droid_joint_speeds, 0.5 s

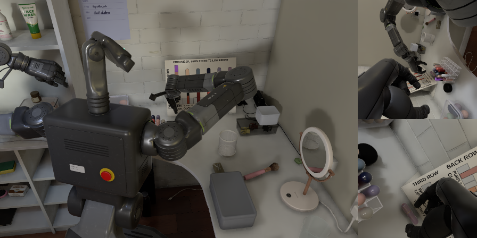R joints 120 37 -116 116 59 -54 53, 518 -98 124, 15 -20 -97, 81 58 1, 20, tips 15 22 124, 15 71 126, 6 44 75, -10 40 66, -21 39 59. L joints 126 108 -59 136 144 -79 -57, 240 283 351, 59 -11 -80, 4 99 -10, 20, tips 15 -22 125, 16 -71 126, 6 -43 74, -10 -40 66, -21 -39 59. Torso joints 188. Base. Camera -565 -414 862, 79 21 -58, 26 -97 -1

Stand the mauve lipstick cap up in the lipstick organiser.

[-0.28, 0.03, 0.00, -0.77, 0.49, 0.40, -0.36, 0.79, 0.000, 0.000, 0.000, 0.000, 0.000, 0.000, 0.000, 0.000, 0.000, 0.000, 0.000, 0.000, 0.000, 0.000, 0.000, 0.00, 0.00, 0.00, 0.00, 0.00, 0.00, 0.00, 0.79, 0.000, 0.000, 0.000, 0.000, 0.000, 0.000, 0.000, 0.000, 0.000, 0.000, 0.000, 0.000, 0.000, 0.000, 0.000, 0.000, 0.000, 0.000, 0.000]
